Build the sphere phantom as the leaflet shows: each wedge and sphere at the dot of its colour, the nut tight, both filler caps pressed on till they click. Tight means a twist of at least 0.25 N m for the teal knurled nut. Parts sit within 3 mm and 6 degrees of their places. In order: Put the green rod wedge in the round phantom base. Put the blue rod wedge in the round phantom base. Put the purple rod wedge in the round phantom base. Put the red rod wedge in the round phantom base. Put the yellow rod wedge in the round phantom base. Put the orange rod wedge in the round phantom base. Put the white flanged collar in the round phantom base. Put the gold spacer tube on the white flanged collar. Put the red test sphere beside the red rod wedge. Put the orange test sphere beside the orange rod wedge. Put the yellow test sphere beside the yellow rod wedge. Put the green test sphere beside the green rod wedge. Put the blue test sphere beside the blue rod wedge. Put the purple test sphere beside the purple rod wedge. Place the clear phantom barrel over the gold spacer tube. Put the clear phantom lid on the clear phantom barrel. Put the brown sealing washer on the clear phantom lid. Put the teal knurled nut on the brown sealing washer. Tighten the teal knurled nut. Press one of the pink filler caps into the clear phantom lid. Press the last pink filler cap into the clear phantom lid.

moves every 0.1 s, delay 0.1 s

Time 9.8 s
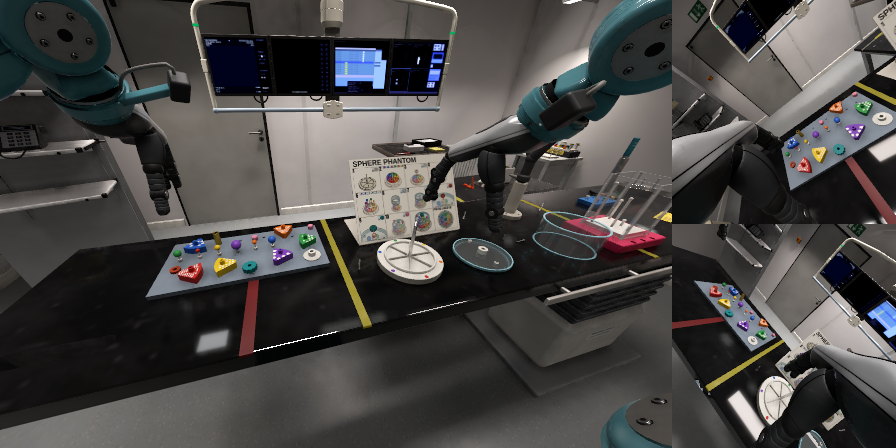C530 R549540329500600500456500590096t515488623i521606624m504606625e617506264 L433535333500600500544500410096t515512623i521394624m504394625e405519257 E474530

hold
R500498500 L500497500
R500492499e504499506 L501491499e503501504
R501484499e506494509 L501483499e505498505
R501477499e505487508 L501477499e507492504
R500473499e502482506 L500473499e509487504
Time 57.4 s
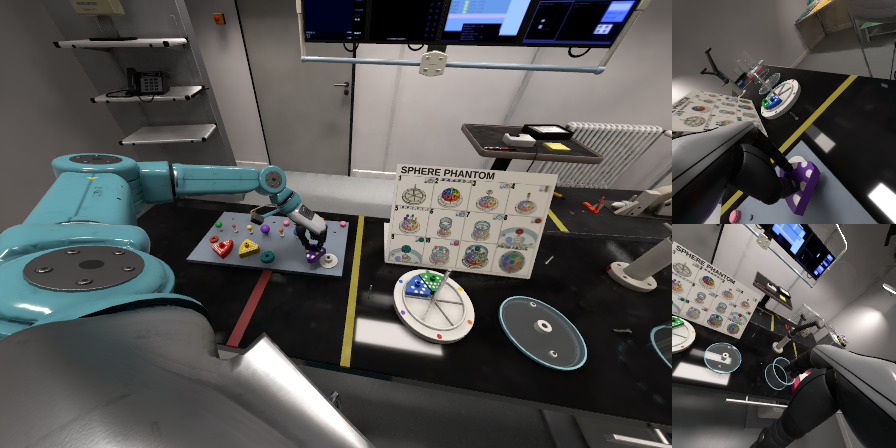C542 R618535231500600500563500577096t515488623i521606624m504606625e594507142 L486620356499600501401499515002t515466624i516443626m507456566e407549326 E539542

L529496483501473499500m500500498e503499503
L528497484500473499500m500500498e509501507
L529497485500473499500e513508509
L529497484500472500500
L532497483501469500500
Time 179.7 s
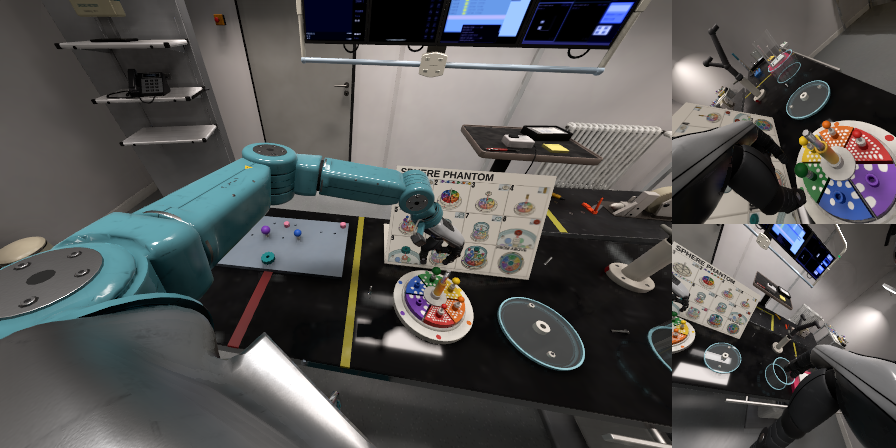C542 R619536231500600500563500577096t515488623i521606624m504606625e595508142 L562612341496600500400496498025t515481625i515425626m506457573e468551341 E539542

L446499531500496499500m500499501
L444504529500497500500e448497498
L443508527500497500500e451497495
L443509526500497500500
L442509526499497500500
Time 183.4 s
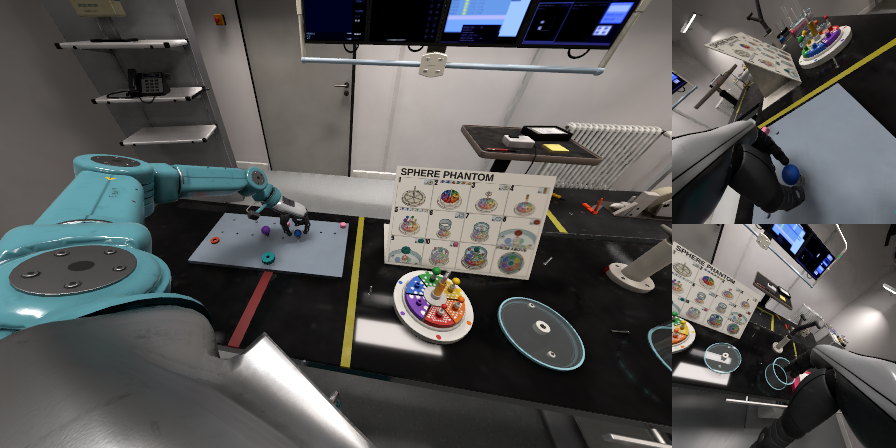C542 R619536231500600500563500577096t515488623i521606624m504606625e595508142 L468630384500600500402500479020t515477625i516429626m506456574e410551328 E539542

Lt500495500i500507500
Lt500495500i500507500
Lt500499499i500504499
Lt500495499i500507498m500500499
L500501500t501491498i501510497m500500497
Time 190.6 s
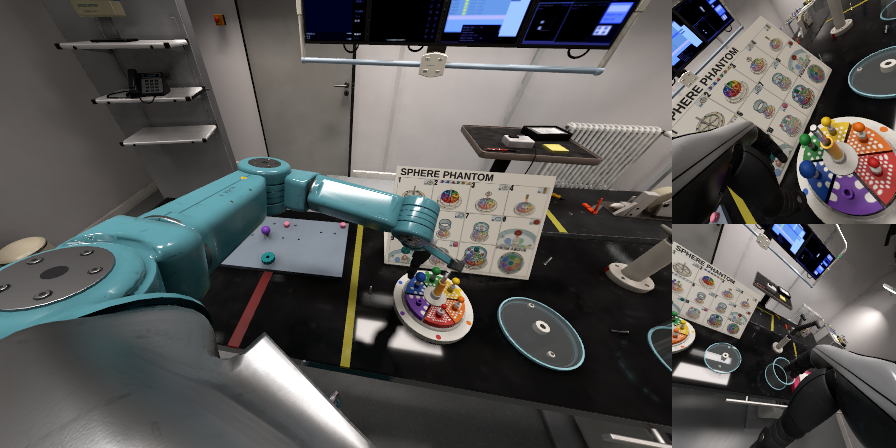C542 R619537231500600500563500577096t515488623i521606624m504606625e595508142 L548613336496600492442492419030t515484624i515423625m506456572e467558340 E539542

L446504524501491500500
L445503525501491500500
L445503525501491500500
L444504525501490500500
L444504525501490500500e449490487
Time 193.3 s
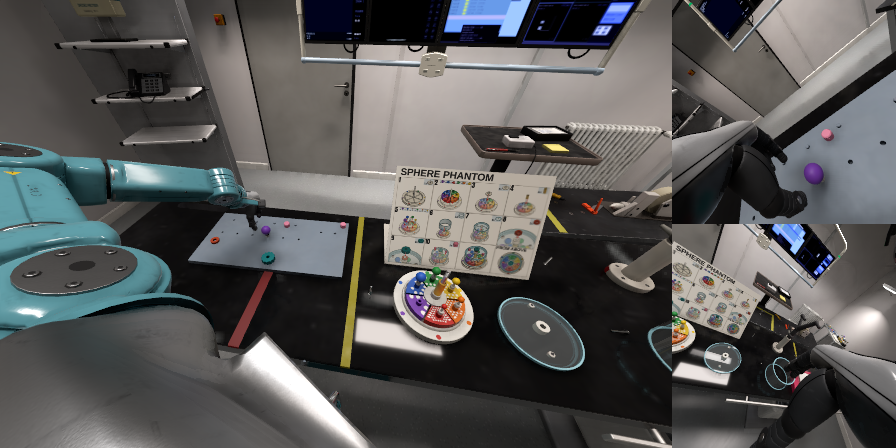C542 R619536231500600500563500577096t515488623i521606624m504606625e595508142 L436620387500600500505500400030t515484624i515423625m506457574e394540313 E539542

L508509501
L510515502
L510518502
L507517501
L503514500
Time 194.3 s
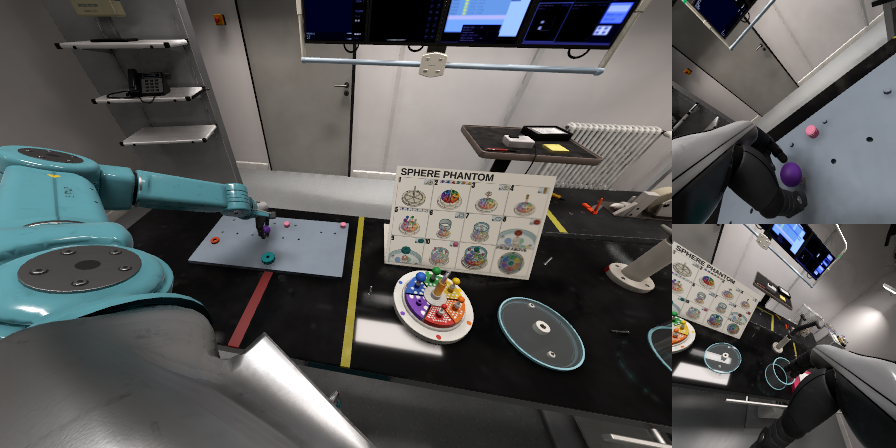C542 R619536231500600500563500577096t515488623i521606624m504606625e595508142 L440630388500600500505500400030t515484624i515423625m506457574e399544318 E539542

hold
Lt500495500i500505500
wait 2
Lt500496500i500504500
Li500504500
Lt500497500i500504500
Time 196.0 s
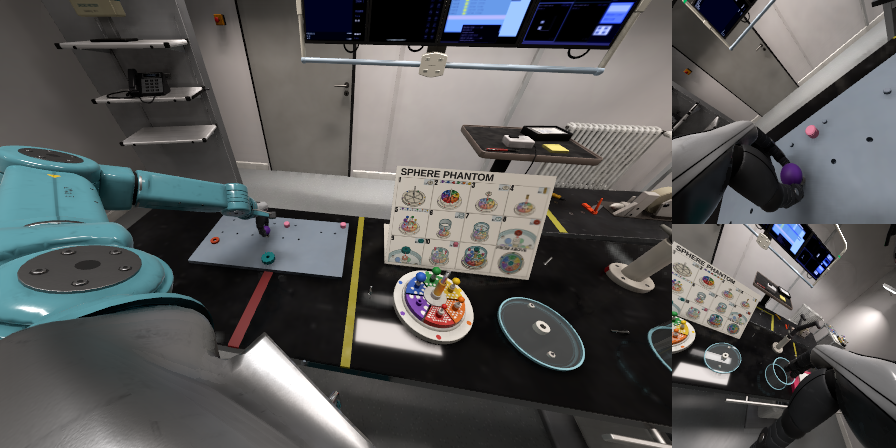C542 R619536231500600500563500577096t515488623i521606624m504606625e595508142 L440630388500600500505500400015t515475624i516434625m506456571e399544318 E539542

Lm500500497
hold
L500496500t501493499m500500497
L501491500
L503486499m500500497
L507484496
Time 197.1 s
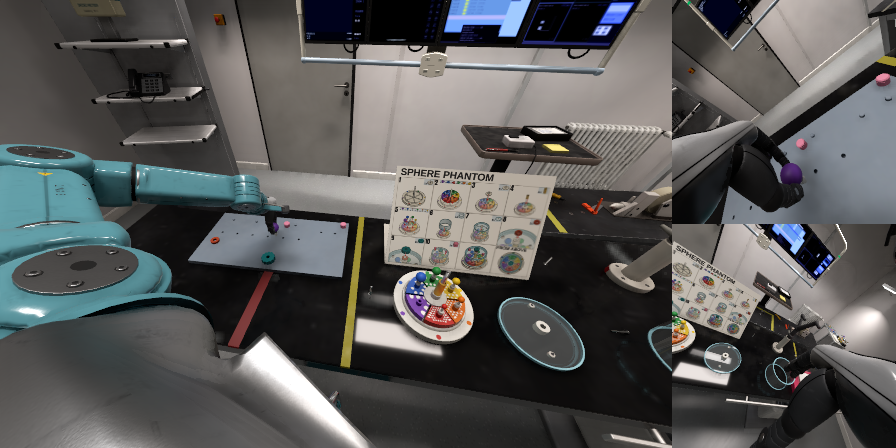C542 R619536231500600500563500577096t515488623i521606624m504606625e595508142 L453621380500600499509499400016t515475624i516434625m506456563e399543318 E539542

L554490468499495500500e527510525
L554492468499496500500e532511526
L554492469499496500500e540513527
L553495467499495500500e545516526
L554494468499495500500e553515525
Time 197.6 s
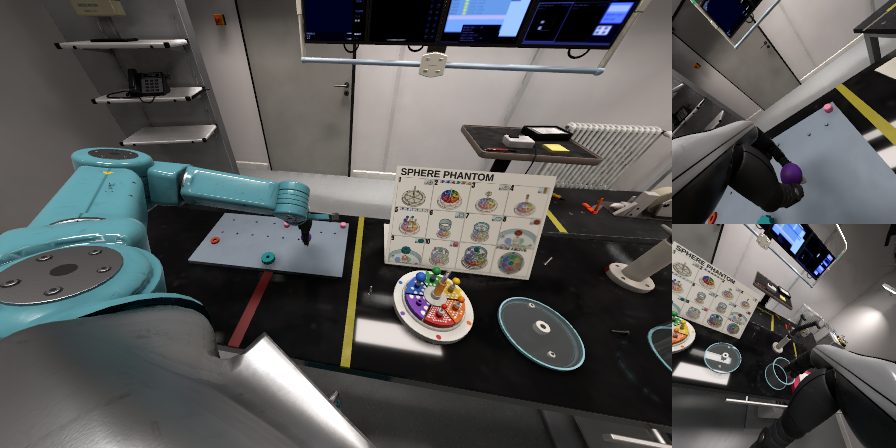C542 R619536231500600500563500577096t515488623i521606624m504606625e595508142 L481616363500600498517498401016t515475624i516434625m506455563e414550331 E539542

L554494468499495500500e558514522
L555494468499496500500e563514517
L554494468499496500500e564511512
L554495467499495499500e566501508
L554495467499495499500e570486504
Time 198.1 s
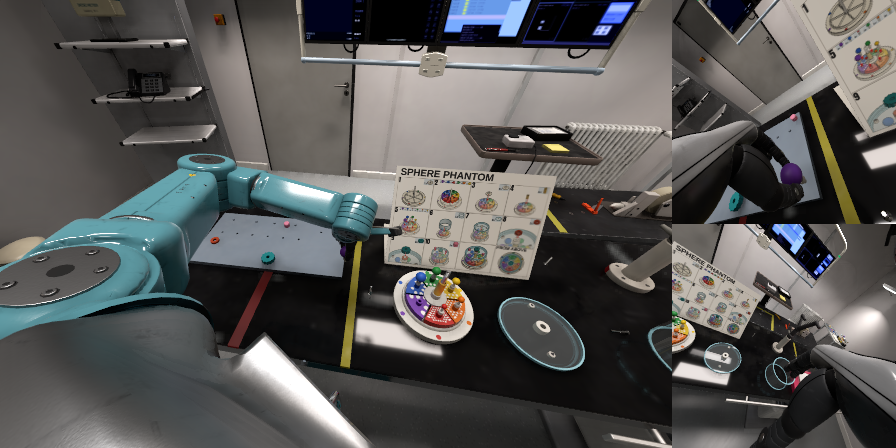C542 R619536231500600500563500577096t515488623i521606624m504606625e595508142 L509613346501600497525497403016t515475624i516434625m506455563e445557341 E539542

L554495468499496500500e572475498
L553495468499496500500e570470491
L552495469499496500500e568468483
L548496472499496500500e559472479
L542498475499496499500e547485478
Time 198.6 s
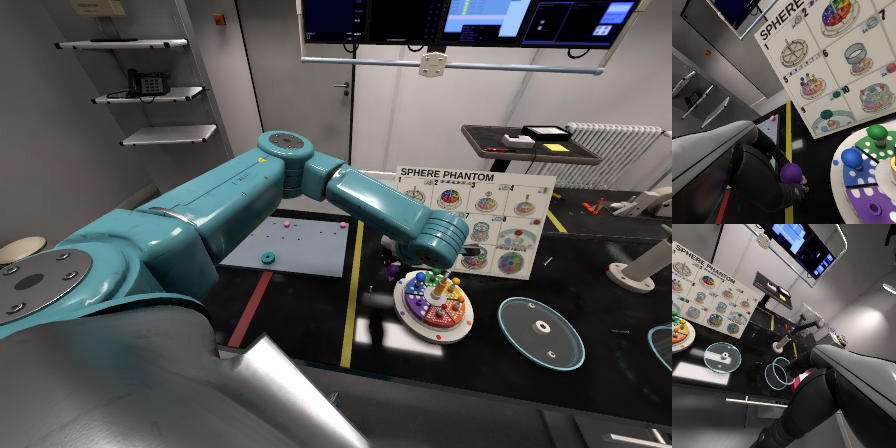C542 R619536231501600500563500577096t515488623i521606624m504606625e595508142 L537611329501600496533495406016t515475624i516434625m506455563e481545338 E539542

L531504481
L521510487500499499500
L511513493
L505511497
L501507500
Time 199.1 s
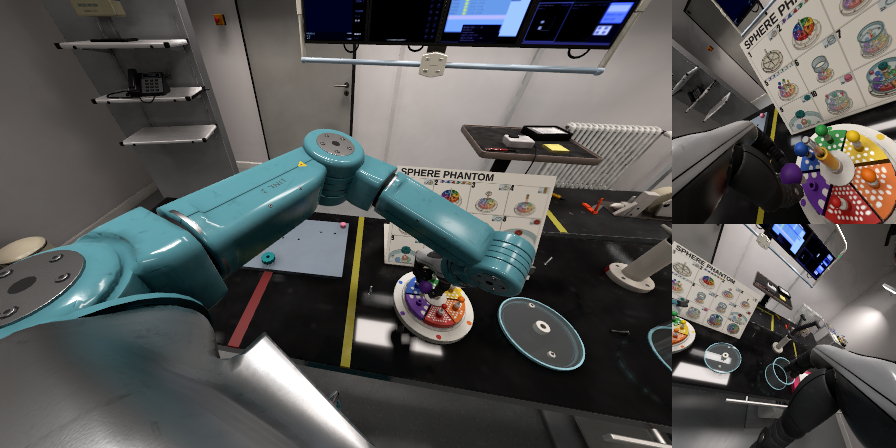C542 R619536231500600500563500577096t515488623i521606624m504606625e595508142 L552613320502600495537495407016t515475624i516434625m506455563e498544329 E539542

hold
hold
hold
hold
L499503500
L498506500
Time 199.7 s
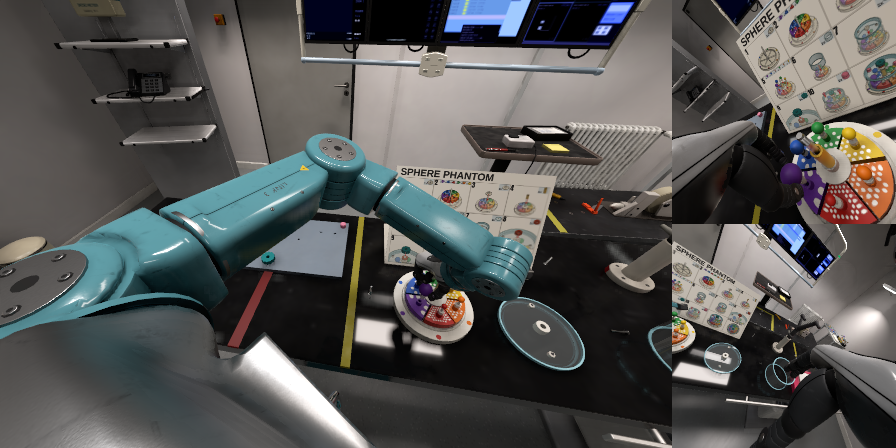C542 R619536231500600500563500577096t515488623i521606624m504606625e595508142 L552615320503600495537495407016t515475624i516434625m506455563e498545329 E539542

L498507500
L499505500500499500500
L500503500
hold
hold
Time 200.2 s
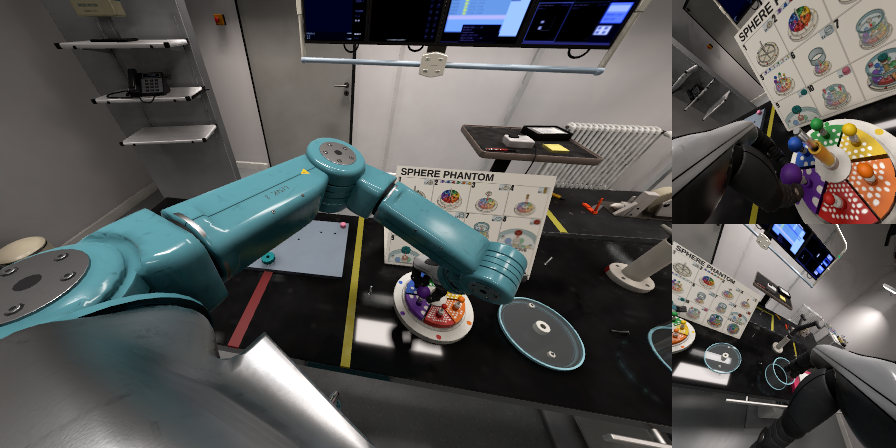C542 R619536231500600500563500577096t515488623i521606624m504606625e595508142 L552617320503600495538495408016t515475624i516434625m506455563e498547329 E539542

hold
L500502500500501500500
L501505499
L500506499
L500505500
hold
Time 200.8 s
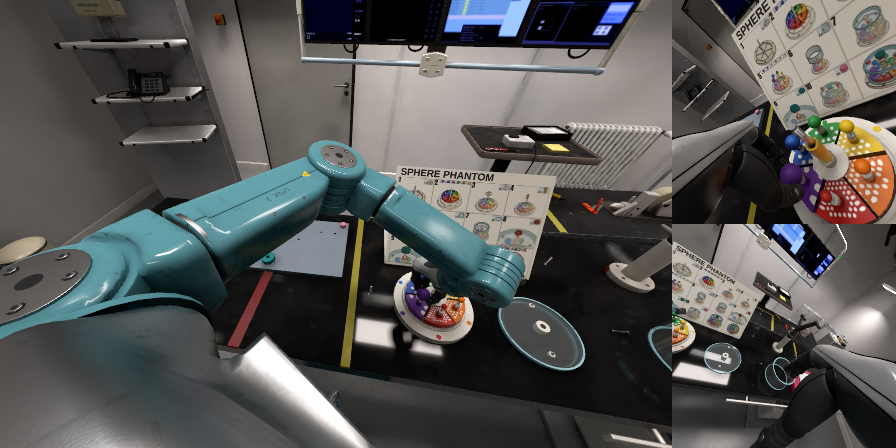C542 R619536231500600500563500577096t515488623i521606624m504606625e595508142 L552619320503600495537495407016t515475624i516434625m506455563e498547329 E539542

hold
hold
R498507502500496500500t500505501i500495501m500494500 L500500500t500496499i500503499
R494515505500491500500t500511501i500489501m500489500 Lt499500500i500501500
R490527508500484500500t500511501i500488501m500488500 Lt500501500i500499500
R487537511500478500500t500512500i500488500m500488500 Lt500502500i500498500
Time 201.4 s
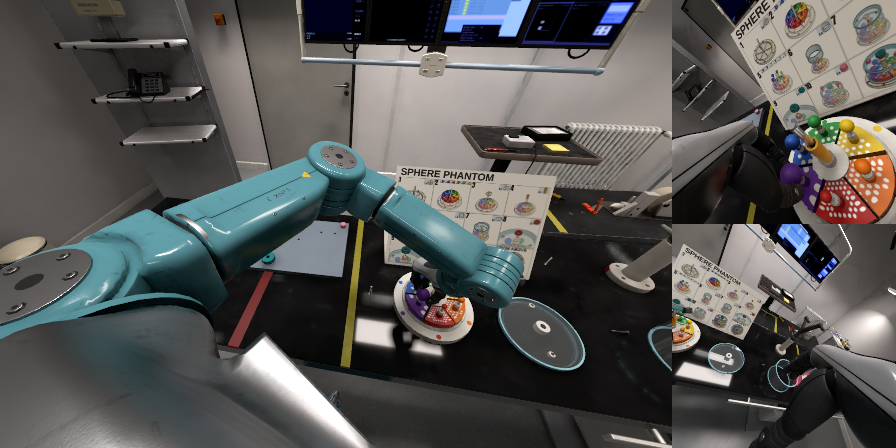C542 R617539232500600500559500581092t515493624i521600626m504601625e597510142 L552620320503600495537495407016t515476624i515433625m506455563e498548329 E539542

R484546514500473500500t500512500i500489500m500488500 Lt500502500i500498500
R482551516500470500500t500512500i500489500m500488500e521544508 L501499500t500503500i500497500
R482550516500470500500t500513500i500489500m500488500e516535509 L501497500t500505500i500494500m500501504
R483546514500472501500t500511500i500489500m500488500e515538512 L500494500m500502507
R483547514500472501500t500510500i500488500m500488500e517557519 L500489500500502500500i500496500m500501509
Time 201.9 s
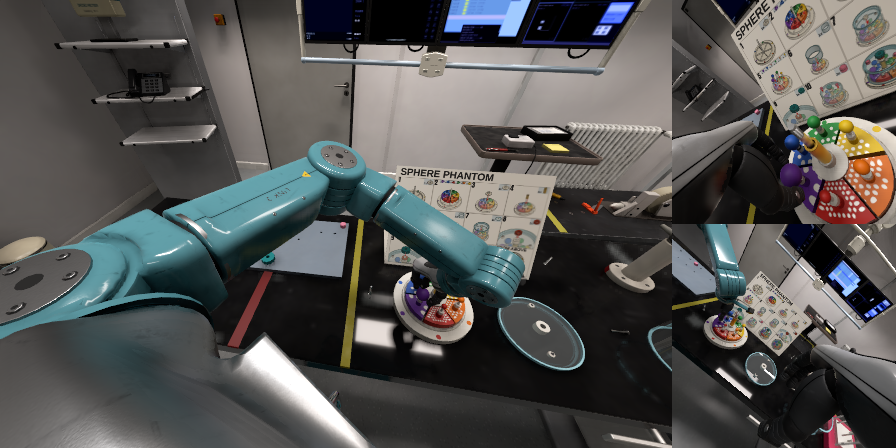C542 R609563239501600500515500599055t515512624i521581626m504582625e607530145 L552619320503600495537495407022t515480624i515429625m506456563e498548329 E539542

R482551516500470500500t500509500i500489500m500489500 L500483501500503500500
R481553518500468500500t500509500i500494500m500495500 L501481502500508500500i500499500m500499505
R480554519500468500500t500503500i500496500m500496500 L502484504500517501500
R480552523500469500500t500504500 L503486505500525500500
R482549531500471500500t500503499i500496499m500497499 L503487505500529500500e483481510
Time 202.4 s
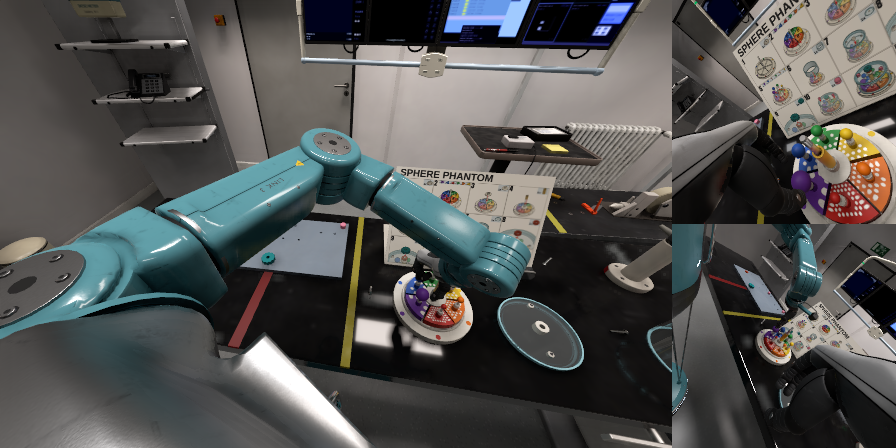C542 R600590248500600500461500592029t515525625i521568626m504568625e613562159 L552612321502600495524495403027t515482624i515425625m506457574e496543331 E539542

R485539542500477499500t500502500i500499500m500499500 L503488506501531500500
R488526552500486499500 L504488506501531500500
R491513558501494500500 L504489506500531500500
R494505560501499500500i500501500 L504489506500532500500
R497500558500502499500 L504490505500532500500e476490509
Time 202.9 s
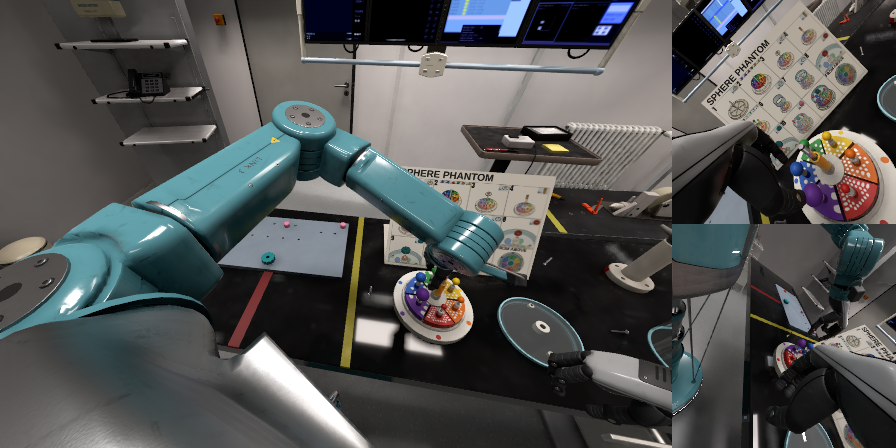C542 R592607271499600500432500573025t515527624i521566626m504566625e612582188 L554605324499600496470496405027t515482624i515425625m506456574e486535336 E539542

R498498553500503499500 L504491505500531499500e475491508
R499497544501503500500 L504492505500531499500
R499498535501503500500 L504493505500532499500
R500499525 L505494505500532499500
R500499517501502500500 L505495506500531499500
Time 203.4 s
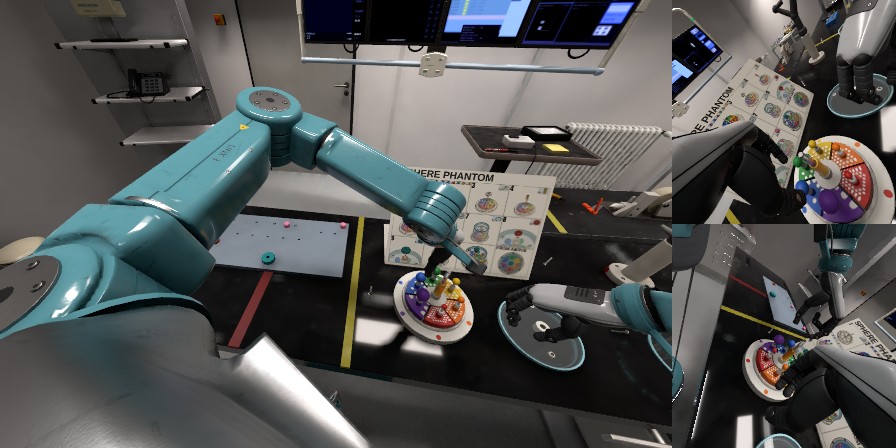C542 R591607296500600499434501575025t515527625i521567626m504566625e608581214 L556601326498600497423497437027t515482624i515425625m506456574e473531340 E539542

R501499510e498500505 L505496506500531500500e488496502
Re500499502 L505496506500532500500e492496501
Re501499500 L506496507500532499500e495501501
L506497507500532499500
R500500500 L506499506500532499500
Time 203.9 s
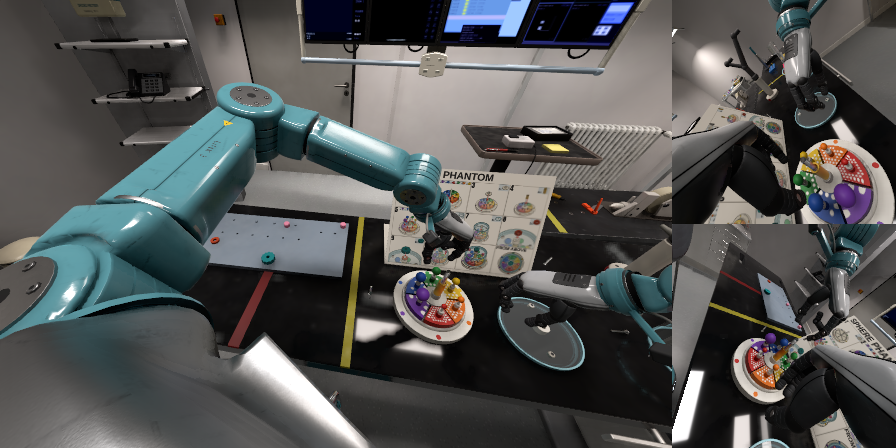C542 R591607301500600500435500576025t515527625i521567626m504566625e607580218 L559598330497600499401497489027t515482624i515425625m506456574e467530341 E539542

L506499505500532499500
L506499504500532499500
L506499503500531499500
L505499503500529499500
L504499502500527499500
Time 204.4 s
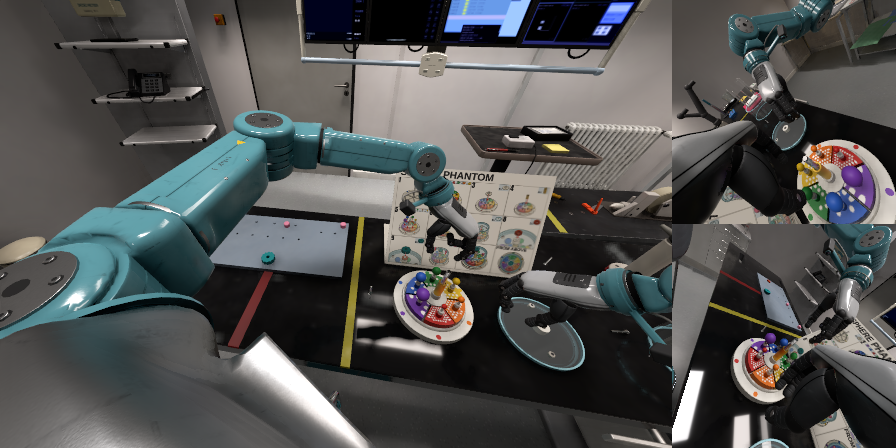C542 R591607301500600500435500576025t515527625i521567626m504566625e607580218 L562597332499600500408499539027t515482624i515425625m506456574e472540341 E539542

L504499501500522500500
L503500501500518500500
L503500501500513500500
L502500501501508500500
L501500501501504500500
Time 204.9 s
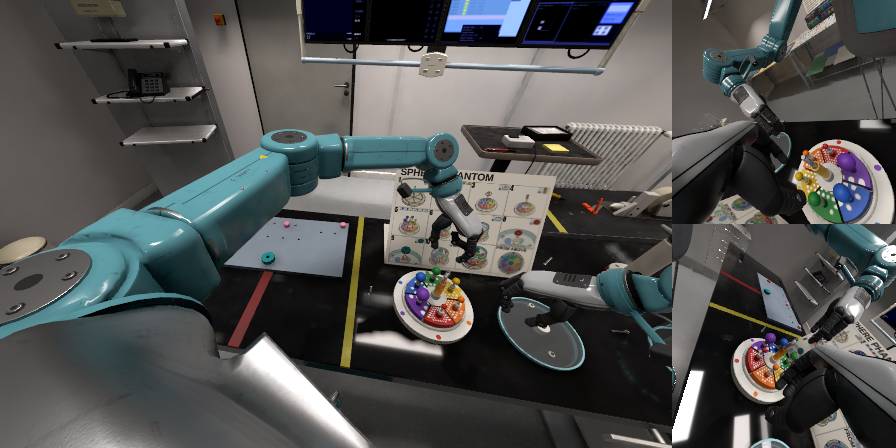C542 R591607301500600500435500576025t515527625i521567626m504566625e607580218 L564597333500600499432500574027t515482624i515425625m506456574e482545338 E539542

L500500500500502500500
hold
hold
hold
B501498500
B505493498
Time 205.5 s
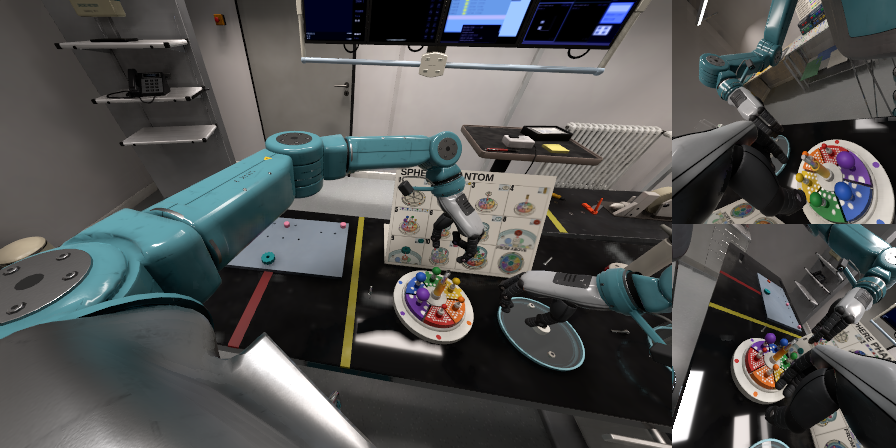C542 R591607301500600500435500576025t515527625i521567626m504566625e607580218 L565597333500600499435500576027t515482624i515425625m506456574e483545337 E539542

B510486496
B516479495
B521471493
B525465492
L501500500 B529459490
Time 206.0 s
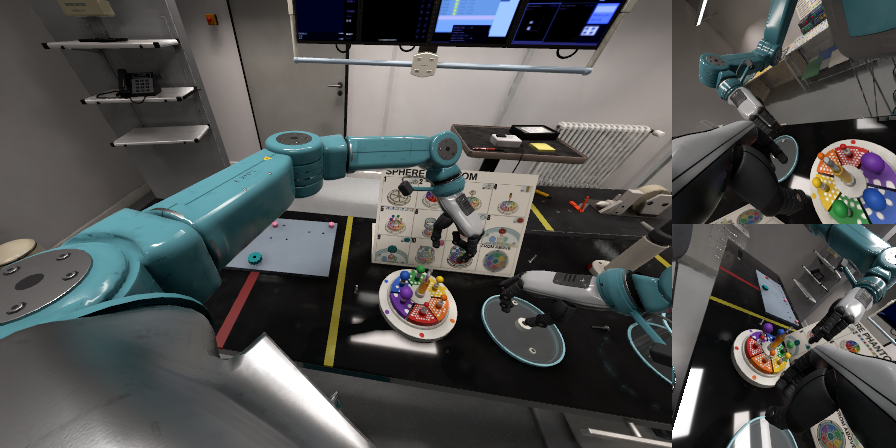C542 R591607301500600500435500576025t515527625i521567626m504566625e607580217 L565597333500600499435500576027t515482624i515425625m506456574e484545337 E539542

Le500496500 B532454489
B535450488
B537448488
B539446487
B539444486
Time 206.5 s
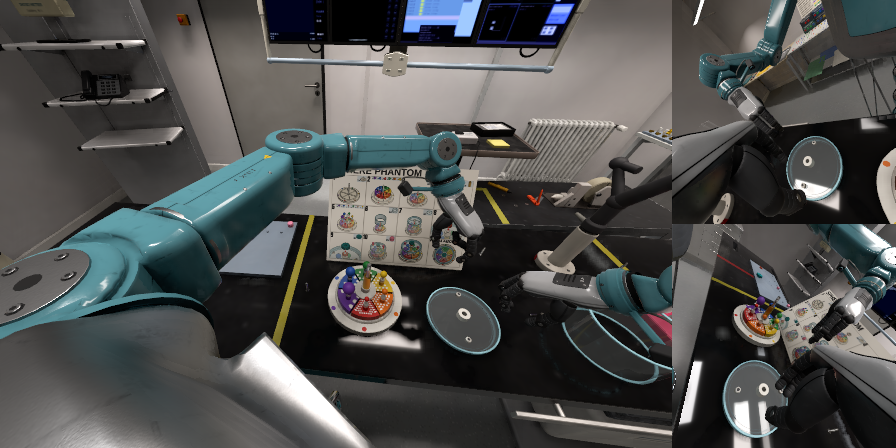C542 R591607301500600500435500576025t515527625i521567626m504566625e610580217 L565597333500600500435500576027t515482624i515425625m506456574e488545337 E539542

B539444486
B539445487
B538447488
B535450488
B532455489
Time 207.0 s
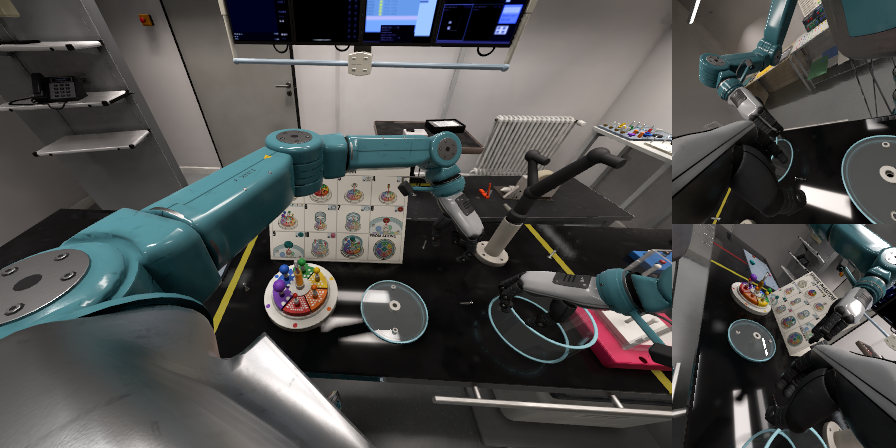C542 R591607301500600500435500576025t515527625i521567626m504566625e607580218 L564597333500600499435500576027t515482624i515425625m506456574e483545337 E539542

B529459490
B526464491
B521471493
B516478495
B511485496
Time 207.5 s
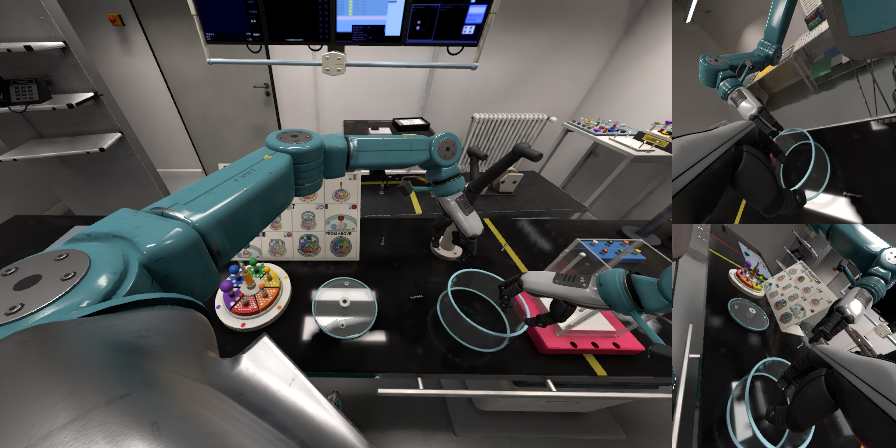C542 R591607301499600500435500576025t515527625i521567626m504566625e606580218 L564597333500600499435500576027t515482624i515425625m506456574e483545337 E539542

B506492498
hold
hold
hold
hold
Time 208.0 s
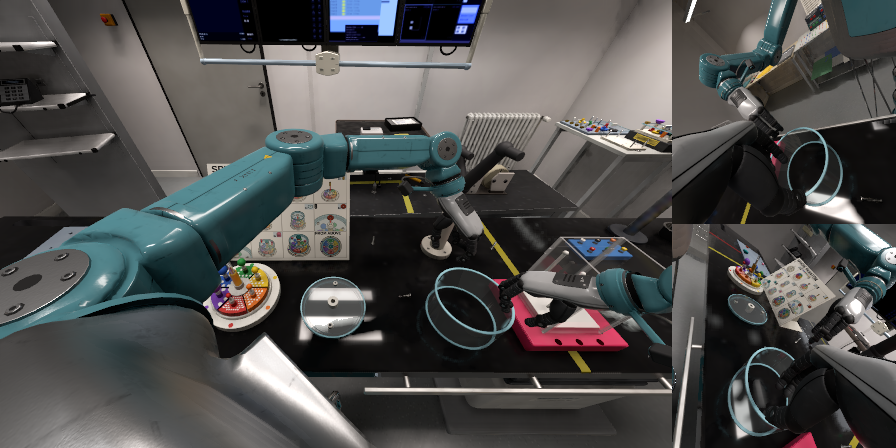C542 R591607301500600500435500576025t515527625i521567626m504566625e607580218 L565597333500600499435500576027t515482624i515425625m506456574e484545337 E539542

hold
hold
hold
R500503499e502506500 L500506499t500497500i500502500
R502506498 L501513498t500495500i500504500
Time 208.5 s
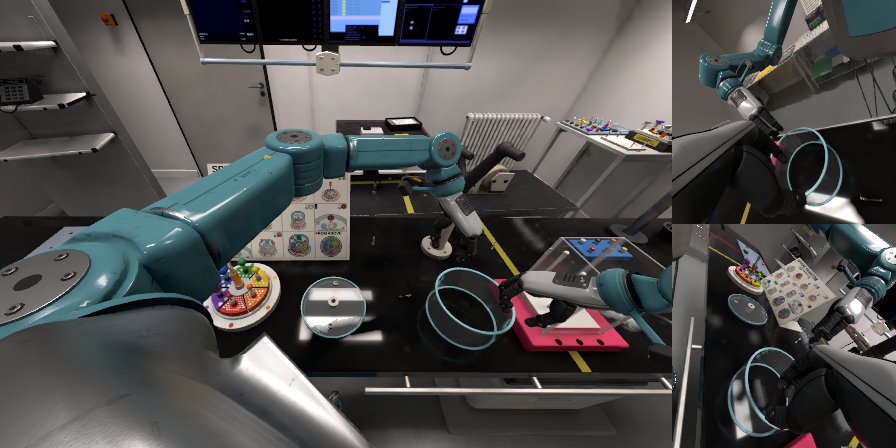C542 R591607301500600500435500576025t515527625i521567626m504566625e607580218 L565597333500600499435500576027t515482624i515425625m506456574e483545337 E539542

R503508497 L502520498t500495500
R502506498 L502523497t500496500i500503500
R501506497 L502525496t500496500i500503500
R501505498 L502522497t500496500i500503500
R501505499 L502515498t500496500i500503500
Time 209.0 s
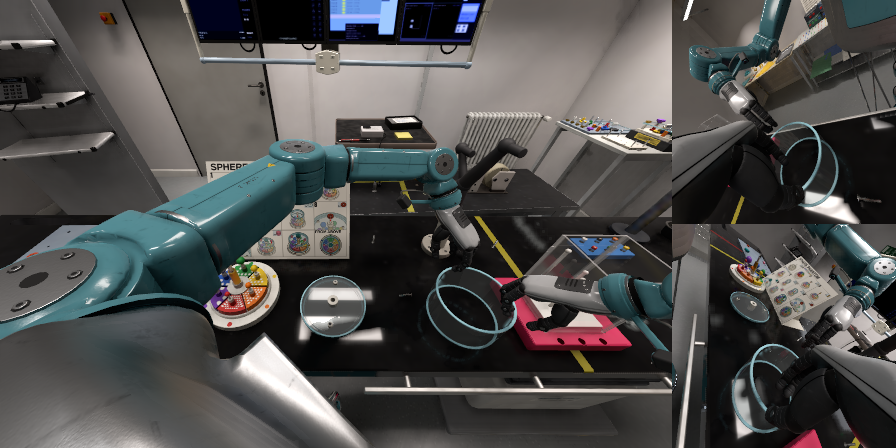C542 R592608300500600500435500576025t515527625i521567626m504566625e607581216 L565605332500600499435500576019t515477624i515429625m506456574e484549336 E539542

R501504499 L501509499i500503500
R501502499 L500505500501500500500i500501500
Lt500494499i500505499m500500498
Lt500501500i500499500m500500501
Lt500497499i500502500m499500500
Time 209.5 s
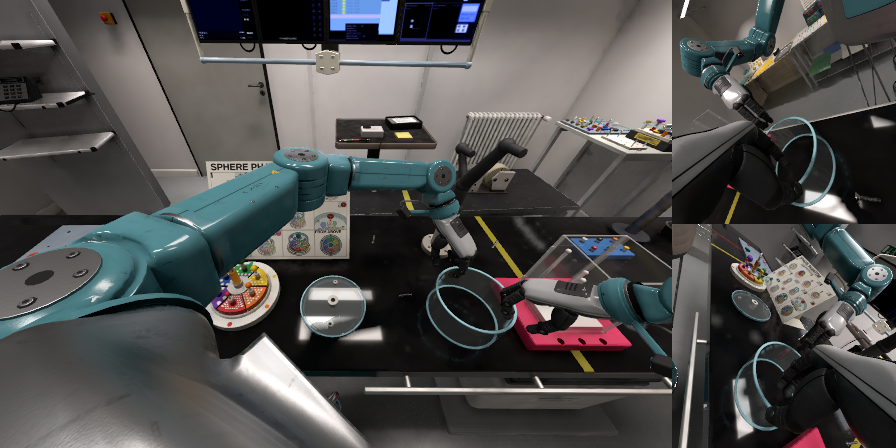C542 R592610299500600500435500576025t515527625i521567626m504566625e607581215 L566610331500600500435500576010t515471624i516434625m506456573e485552336 E539542

Lt500503501i500499501m500500501
Lt500498500i500501500
Lt500495499i500505499m500500498
Lt500501500i499500500m500500501
Lm500500501
R501503501 L501502501i500498501
R504507504500500499500 L504506504
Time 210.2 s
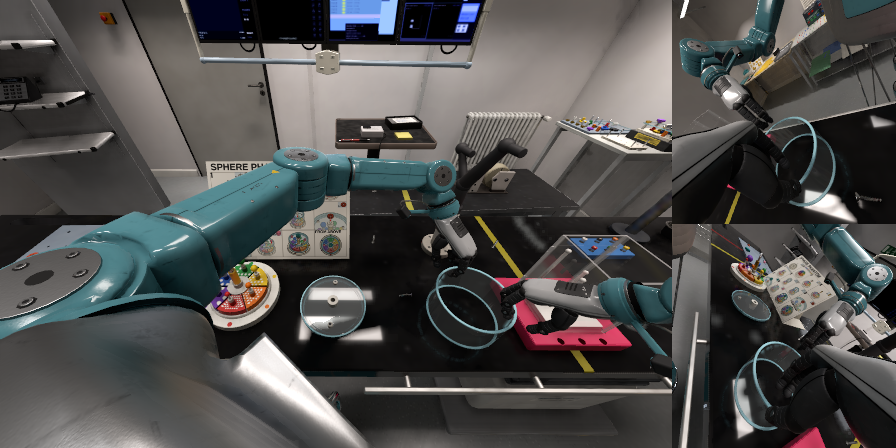C542 R592610299500600500435500576025t515527625i521567626m504566625e607581215 L566610331500600500435500576011t515471624i515434625m506457574e485552336 E539542

R506513506 L506513505
R506519506 L506519505
R504521504 L504520504500499499500e508508495
R502517501 L502516502
R500512500 L500512500500500500500
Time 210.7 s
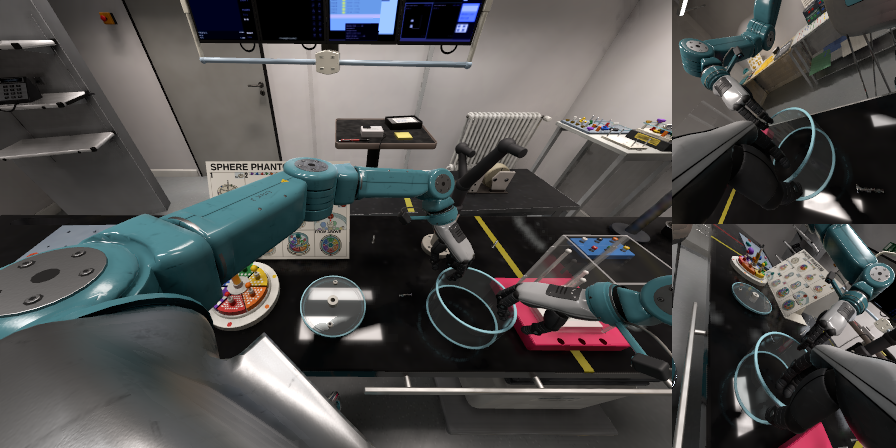C542 R594616302500600500435500576025t515527625i521567626m504566625e605583216 L568616333500600500435500576013t515473624i515433626m506457574e489555333 E539542

R500509500 L500509500
R500505500 L500505500
R500502500
hold
L500500500
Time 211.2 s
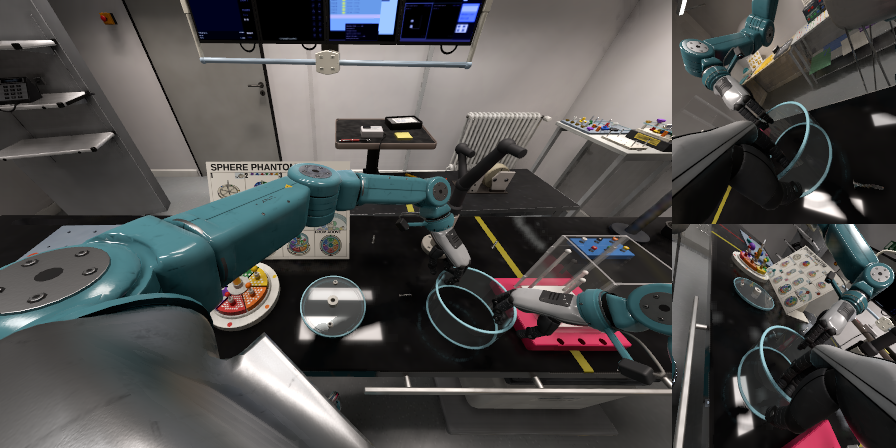C542 R595621302501600500435500576025t515527625i521567626m504566625e604584216 L568621334500600500435500576013t515473624i516433626m506457574e490558332 E539542

hold
Rt500504500i500497500m500497500 Lt500497500i500504500
Rt500506500i500494500m500495500 Lt500495500i500506500
Rm500495500 Lt500495500i500506500
Rt500505500i500494500m500495500 Lt500496500i500506500
Rt500505500i500494500m500495500 Lt500496500i501506500
Rt500505500i500494500m500495500 Lt500496500i501506500
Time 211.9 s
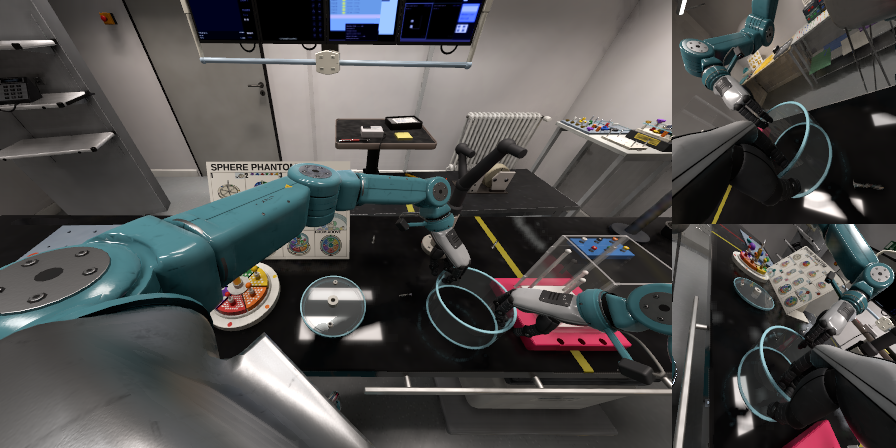C542 R595621302501600500435500576014t515533625i521561626m504561626e604584216 L568621334500600500435500576004t515468624i516440626m506456574e490558332 E539542

Rt500505500i500494500m500494500 Lt500496500i501507500
Rt500505500i500498500m500494500 Lt500496500i501506499
Rt500505500i500499499m500499499 Lt500496500i500502499
Rt500504498i500494498m500497498 Lt500495500
Rt501511495i499489496m500495497 Lt500496499i501507498m500500499
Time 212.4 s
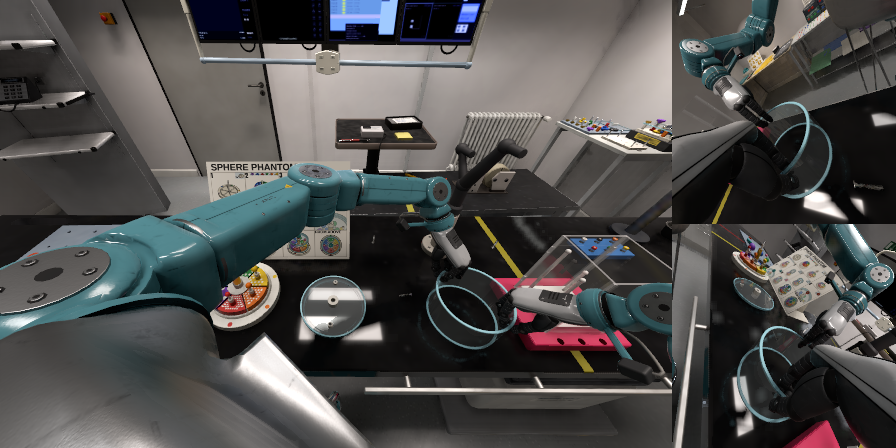C542 R595621302501600500435500576003t515538625i521556626m504556627e604584216 L568621333500600500435500576000t515463625i517446626m506456574e490558332 E539542

Rt502518492i499484494m500491496 Lt501489496i503516495m500500497
Rt502521491i498484493 Lt502483492i505524490
Rt502520492 Lt502482492i504524489m500500497
Ri498485494 Lm500500497
Lt502481492i504522490m500500497
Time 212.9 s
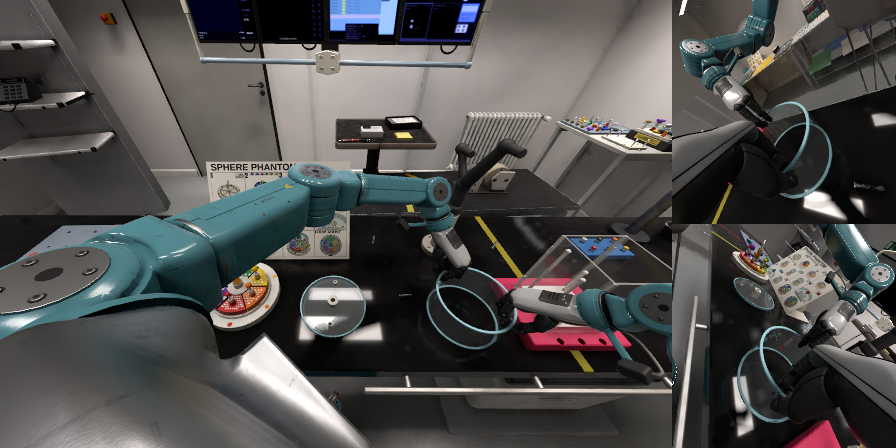C542 R594621302500600500435500576000t515540624i519554625m503555625e604584216 L568621333500600500435500576000t515461624i516447626m506456571e490558332 E539542

Lm500500497
Lm500500497
hold
Lm500500497
R501498499 L499498501
R501495499 L499494501m500500497
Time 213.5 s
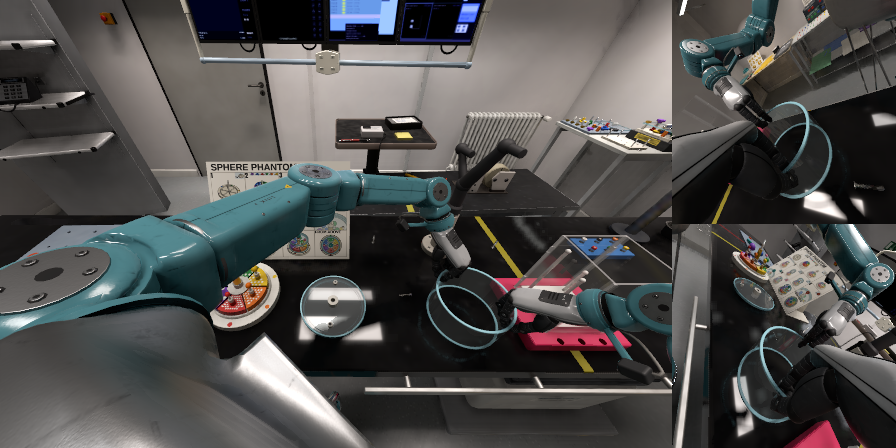C542 R594621302500600500435500576000t514540624i519554626m503555625e604584216 L568621333500600500435500576000t515461624i517447626m506456566e490558332 E539542

R501490500 L500490501
R500487500500501500500 L499487501
R499482500 L498483501m500499499
R497476499500502500500 L497476501500501500500
R493469498500503500500 L495470502500503500500
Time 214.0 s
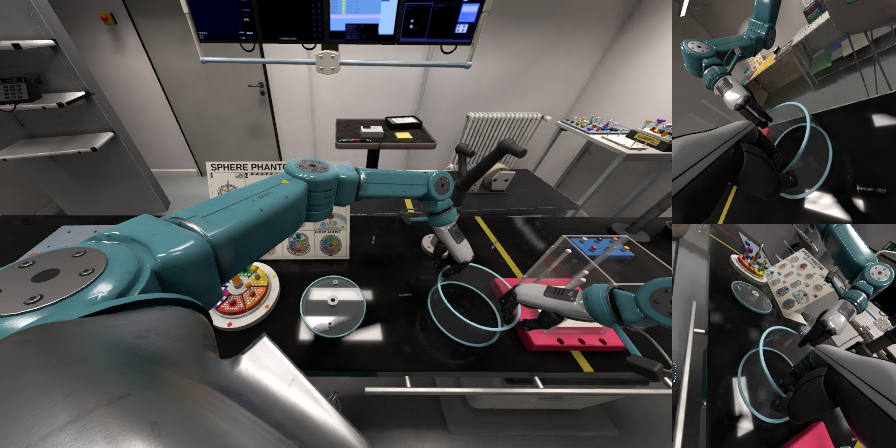C542 R594616302500600500435500576000t514540624i519554626m503555625e605583216 L568616333500600500435500576000t515461624i517447626m507456563e489555333 E539542

R487464498500505500500 L492464503500506500500
R480462497500508500500 L488462505500508500500e493479505
R473463497500511500500 L484462506500510500500e493479505
R467466496500512500500 L481465506500513500500e495481504
R462469496500514500500 L479468507500515501500
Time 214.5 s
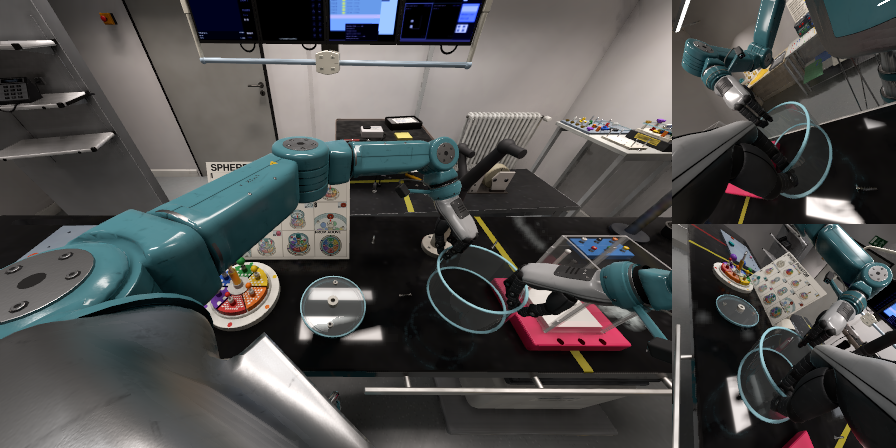C542 R586599301500600500445500583000t514540624i519554626m503555625e607579217 L563599335501600500444501583000t515461624i517447626m506455563e485546336 E539542

R460471497499515500500 L479471507500515501500
R461471497499514500500 L479472506500514501500
R463473498500513500500 L480473505500514500500
R467477498500512500500 L483476505500512500500
R472480499500510500500 L486480504500510501500
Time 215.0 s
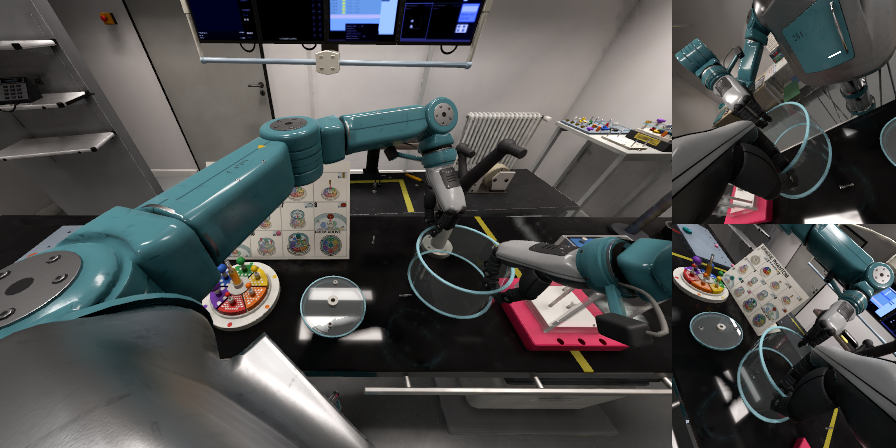C542 R566584299501600500467500594000t514540624i519554626m503555625e605576226 L553584338501600500467500594000t515461624i517447626m506455563e483539337 E539542

R478484499500508500500 L489484503500508501500
R484488499500506501500 L492488502500506501500
R489492499500504501500 L495492501500504500500
R494496499499502500500 L497496500500503500500
hold
